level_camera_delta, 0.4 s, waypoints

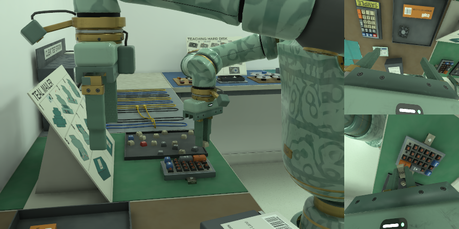R 83 333 916, -1 100 0, -73 0 -68, 18. L -96 151 478, 0 100 0, -3 0 100, 110. Base. Camera 408, 0 27 96, 100 0 0

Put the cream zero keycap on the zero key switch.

R508513452499566500495 L500500500
